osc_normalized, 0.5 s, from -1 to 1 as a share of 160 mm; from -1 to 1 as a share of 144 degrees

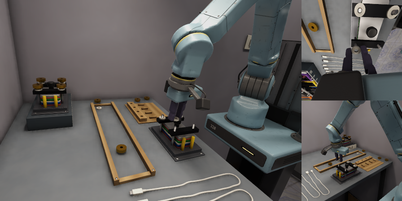R 506 85 114, 2 -10 -99, -97 -25 0, 21. Camera 769 461 318, -42 -84 -34, -91 41 11

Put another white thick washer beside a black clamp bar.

[-0.006, 0.034, -0.026, 0.000, 0.000, 0.000, 0.66]
